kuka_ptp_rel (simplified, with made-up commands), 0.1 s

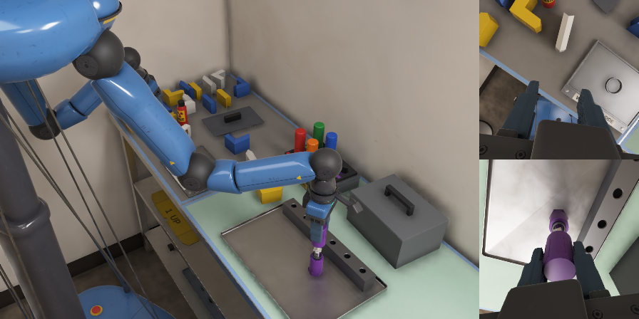R joints 67 27 82 0 -108 -162, 276 -688 164, 0 -1 -100, 100 8 0, 35. L joints -32 6 119 -11 -107 27, 457 26 213, 34 0 -94, 0 -100 0, 50. Torso joints 825. Base. Camera -564 -1024 1104, 65 45 -62, 55 -83 -3

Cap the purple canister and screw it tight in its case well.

R: PTP_REL {A1 -0.18, A2 -0.62, A3 -0.98, A4 -0.34, A5 2.09, A6 0.07}
R: GRIP(26.0)
